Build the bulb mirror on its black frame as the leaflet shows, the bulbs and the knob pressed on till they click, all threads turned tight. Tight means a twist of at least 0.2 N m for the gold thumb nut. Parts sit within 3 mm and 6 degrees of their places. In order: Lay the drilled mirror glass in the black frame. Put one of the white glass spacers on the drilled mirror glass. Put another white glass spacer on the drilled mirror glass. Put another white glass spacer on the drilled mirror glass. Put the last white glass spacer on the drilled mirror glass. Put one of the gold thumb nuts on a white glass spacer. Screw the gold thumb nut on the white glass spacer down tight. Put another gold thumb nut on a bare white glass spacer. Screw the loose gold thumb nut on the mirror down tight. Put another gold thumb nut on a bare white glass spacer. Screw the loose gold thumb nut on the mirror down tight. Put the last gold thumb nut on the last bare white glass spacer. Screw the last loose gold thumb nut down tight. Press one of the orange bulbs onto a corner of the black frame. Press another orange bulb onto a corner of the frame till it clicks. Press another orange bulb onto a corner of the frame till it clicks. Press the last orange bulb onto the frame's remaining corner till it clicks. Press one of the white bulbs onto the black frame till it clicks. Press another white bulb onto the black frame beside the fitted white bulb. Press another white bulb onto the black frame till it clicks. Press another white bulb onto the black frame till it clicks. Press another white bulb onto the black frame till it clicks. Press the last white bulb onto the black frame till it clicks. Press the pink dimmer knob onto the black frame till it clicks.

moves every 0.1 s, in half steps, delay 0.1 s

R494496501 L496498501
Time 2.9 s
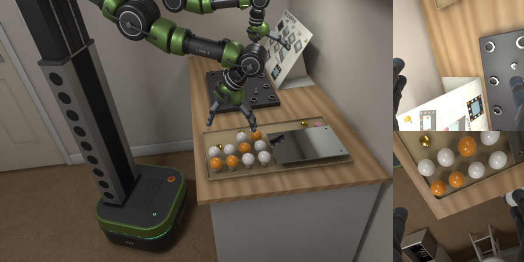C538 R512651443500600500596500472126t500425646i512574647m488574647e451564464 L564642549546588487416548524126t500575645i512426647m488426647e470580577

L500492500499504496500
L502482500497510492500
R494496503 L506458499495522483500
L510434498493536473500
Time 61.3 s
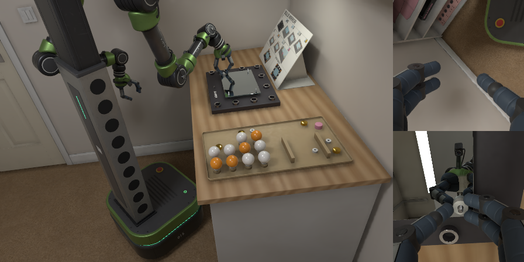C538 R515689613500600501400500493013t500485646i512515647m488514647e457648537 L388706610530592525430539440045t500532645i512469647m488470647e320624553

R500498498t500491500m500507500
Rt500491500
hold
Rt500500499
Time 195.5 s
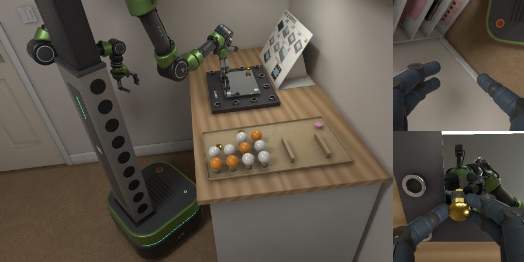C538 R515687613500600501514500401016t500482645i512515646m488515646e460636531 L388693610529592525430539440045t500532645i512469647m488470647e320611553

R498494498500500500500
R498494498500502500500
R498494498500514500500
R500494498502530500500
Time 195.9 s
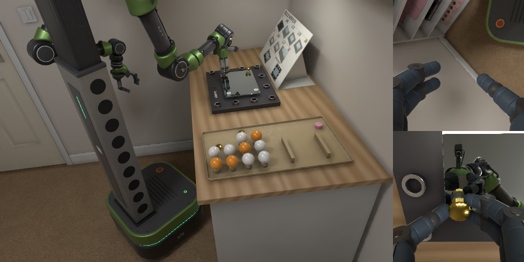C538 R515687613500600500512500401015t500483644i512515646m488515646e460636531 L388693610529592525430539440045t500532645i512469647m488470647e320611553

R500494498502542500500
R500494498502550500500
R498492498502554500500
R498492498502554500500
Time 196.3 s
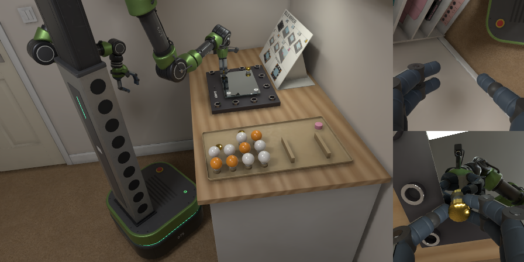C538 R515688613500600500488500401014t500483644i512513646m488515646e458637529 L388693610529592525430539440045t500532645i512469647m488470647e320611553

R498492498502540500500
hold
R496492500502512500500i500480490
hold
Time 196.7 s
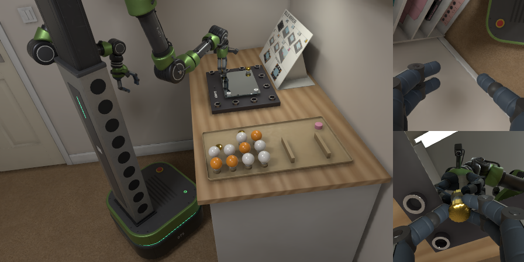C538 R515688613500600500472500404014t500483644i512513645m488515646e457637528 L388693610529592525430539440045t500532645i512469647m488470647e320611553

hold
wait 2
R498498498500500500500
hold
hold
